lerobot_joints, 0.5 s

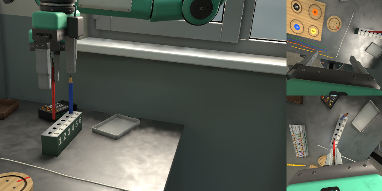R joints 40 1 -21 55 14 -92 77, 702 -148 214, 0 0 -100, -87 -49 0, 6. L joints 70 21 -96 84 72 -75 67, 593 55 283, 0 0 -100, 0 -100 0, 110. Torso joints 945. Camera 331 630 457, 15 -94 -32, -98 -18 6
{"right_j1.pos": 39.8, "right_j2.pos": 1.0, "right_j3.pos": -21.3, "right_j4.pos": 54.9, "right_j5.pos": 14.2, "right_j6.pos": -92.0, "right_j7.pos": 77.1, "right_grip.pos": 6, "left_j1.pos": 70.1, "left_j2.pos": 20.8, "left_j3.pos": -96.0, "left_j4.pos": 84.0, "left_j5.pos": 72.2, "left_j6.pos": -75.5, "left_j7.pos": 66.5, "left_grip.pos": 100, "t1.pos": 944.9}

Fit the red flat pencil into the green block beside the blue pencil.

{"right_j1.pos": 40.2, "right_j2.pos": 4.8, "right_j3.pos": -24.6, "right_j4.pos": 55.6, "right_j5.pos": 19.1, "right_j6.pos": -91.6, "right_j7.pos": 55.9, "right_grip.pos": 0, "left_j1.pos": 70.1, "left_j2.pos": 20.8, "left_j3.pos": -96.0, "left_j4.pos": 84.0, "left_j5.pos": 72.2, "left_j6.pos": -75.5, "left_j7.pos": 66.5, "left_grip.pos": 100, "t1.pos": 944.9}
